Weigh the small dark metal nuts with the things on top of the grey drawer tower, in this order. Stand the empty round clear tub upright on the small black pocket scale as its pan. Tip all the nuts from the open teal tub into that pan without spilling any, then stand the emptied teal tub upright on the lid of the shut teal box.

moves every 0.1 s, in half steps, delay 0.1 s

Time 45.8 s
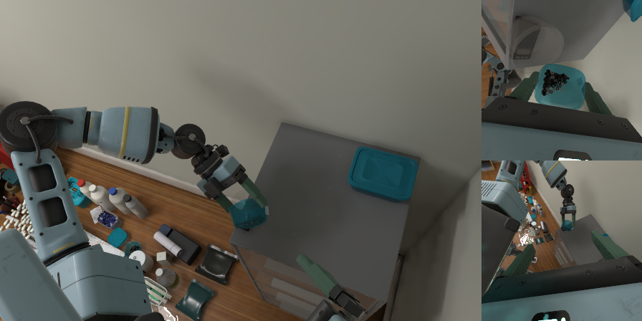C558 R490608267466567565568469567110e526639197 L476698331559556442571429503084e378629349

L500500506480494497500
L500500508480494497500
L500500508482494495500
L500500508483494497500
L500500508480494497500
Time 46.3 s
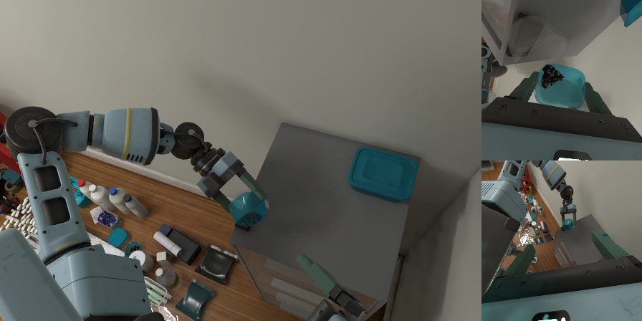C558 R490608267466567565568469567110e526639197 L476697333564543436568429520084e377635351

L498502507480496497500
L498502507482496495500
L498500507482496495500
L500498508480496497500
L500498508479498495500
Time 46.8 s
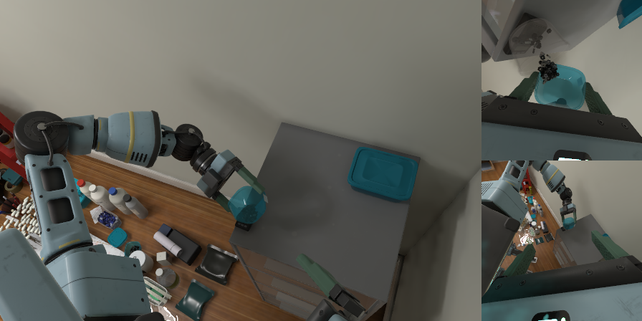C558 R490608267466567565568469567110e526639197 L476697335568529433564432536084e377640353

L498498510480498494500
L497496508480498494500
L497494508479498495500
L498494507482498495506
L499496504489500497500
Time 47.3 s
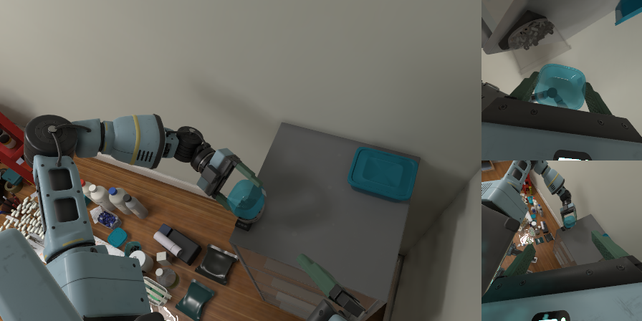C558 R490608267466567565568469567110e526639197 L476696337570513430560437549084e378645354

hold
hold
hold
hold
hold
L500492503493498498500
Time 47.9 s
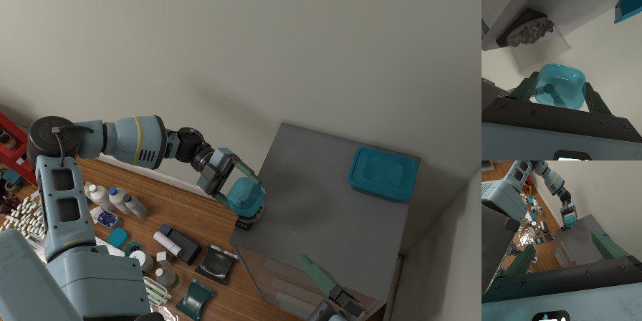C558 R490608267466567565568469567110e526639197 L476696338570509430560439552084e378646354

L499482504486498497500
L498476507479498495500
L498474507476500495500
L498478507480500494500
L500486506486500494500
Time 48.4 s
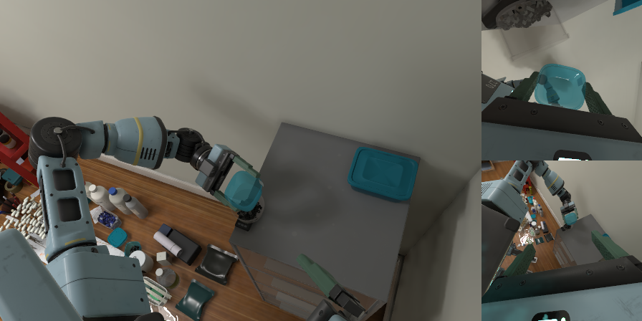C558 R490608267466567565568469567110e526639197 L475691339571496430557446561084e378647354

L500492503492500497500
hold
hold
hold
L500490503493502498500
L499480504486502497500
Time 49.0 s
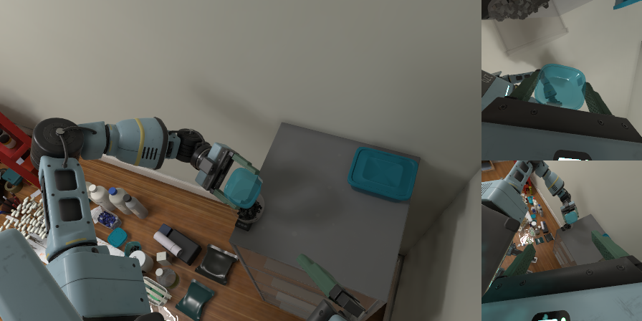C558 R490608267466567565568469567110e526639197 L475689340571490430556448564084e378649355

L497476506482502495500
L498476507479502495500
L500482506480502494500
L500488503485502495500
hold
